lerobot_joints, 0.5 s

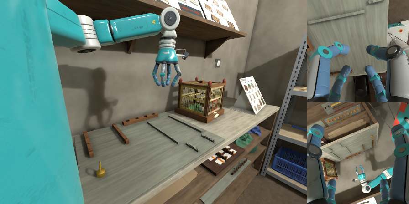R joints 62 63 -20 109 124 -97 -48, 367 -203 435, -15 62 -77, -39 68 62, 126, tips 0 -73 123, 72 0 123, 0 72 123, -72 0 123. L joints 57 79 -42 96 -88 102 -26, 447 445 293, 0 1 -100, 57 -82 -1, 42, tips 0 28 123, 27 0 123, 0 -28 123, -27 0 123. Torso joints 512. Base. Head 55 16. Camera 129 77 354, 55 79 -28, 82 -57 0
{"right_j1.pos": 61.7, "right_j2.pos": 62.7, "right_j3.pos": -20.1, "right_j4.pos": 108.7, "right_j5.pos": 124.1, "right_j6.pos": -96.8, "right_j7.pos": -48.5, "right_grip.pos": 100, "right_thumb_x.pos": 0.0, "right_thumb_y.pos": -72.6, "right_thumb_z.pos": 123.2, "right_index_x.pos": 72.4, "right_index_y.pos": 0.0, "right_index_z.pos": 123.3, "right_middle_x.pos": 0.0, "right_middle_y.pos": 72.4, "right_middle_z.pos": 123.3, "right_ring_x.pos": -72.4, "right_ring_y.pos": 0.0, "right_ring_z.pos": 123.3, "left_j1.pos": 57.1, "left_j2.pos": 79.4, "left_j3.pos": -41.6, "left_j4.pos": 95.8, "left_j5.pos": -88.3, "left_j6.pos": 101.5, "left_j7.pos": -26.5, "left_grip.pos": 33, "left_thumb_x.pos": 0.0, "left_thumb_y.pos": 27.7, "left_thumb_z.pos": 122.9, "left_index_x.pos": 27.4, "left_index_y.pos": 0.0, "left_index_z.pos": 123.3, "left_middle_x.pos": 0.0, "left_middle_y.pos": -27.7, "left_middle_z.pos": 123.0, "left_ring_x.pos": -27.4, "left_ring_y.pos": 0.0, "left_ring_z.pos": 123.1, "t1.pos": 512.4, "forward.pos": 0.0, "left.pos": 0.0, "turn_left.pos": 0.0, "pan.pos": 55.0, "tilt.pos": 16.1}

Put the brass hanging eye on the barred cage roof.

{"right_j1.pos": 61.7, "right_j2.pos": 62.5, "right_j3.pos": -20.2, "right_j4.pos": 108.5, "right_j5.pos": 124.0, "right_j6.pos": -96.8, "right_j7.pos": -48.6, "right_grip.pos": 100, "right_thumb_x.pos": 0.0, "right_thumb_y.pos": -72.5, "right_thumb_z.pos": 123.2, "right_index_x.pos": 72.3, "right_index_y.pos": 0.0, "right_index_z.pos": 123.3, "right_middle_x.pos": 0.0, "right_middle_y.pos": 72.3, "right_middle_z.pos": 123.3, "right_ring_x.pos": -72.3, "right_ring_y.pos": 0.0, "right_ring_z.pos": 123.3, "left_j1.pos": 57.2, "left_j2.pos": 79.2, "left_j3.pos": -41.7, "left_j4.pos": 95.5, "left_j5.pos": -88.4, "left_j6.pos": 101.6, "left_j7.pos": -26.6, "left_grip.pos": 33, "left_thumb_x.pos": 0.0, "left_thumb_y.pos": 27.8, "left_thumb_z.pos": 122.9, "left_index_x.pos": 27.5, "left_index_y.pos": 0.0, "left_index_z.pos": 123.3, "left_middle_x.pos": 0.0, "left_middle_y.pos": -27.2, "left_middle_z.pos": 122.9, "left_ring_x.pos": -28.3, "left_ring_y.pos": 0.0, "left_ring_z.pos": 123.5, "t1.pos": 512.3, "forward.pos": -91.5, "left.pos": -0.1, "turn_left.pos": 0.1, "pan.pos": 55.0, "tilt.pos": 16.1}
